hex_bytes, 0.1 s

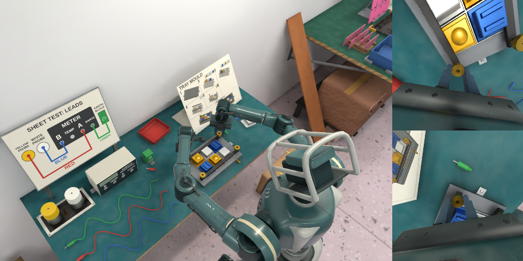R 183 1298 1057, 1 100 1, 98 -1 -17, 27. L 0 1298 886, -1 100 0, 5 0 -100, 27. Base. Camera 1362, 3 77 64, 100 -4 0

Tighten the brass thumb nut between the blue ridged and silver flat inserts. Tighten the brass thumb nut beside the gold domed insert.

8008008007FF7FF874FEE8008008008027FF91EFF0800800800
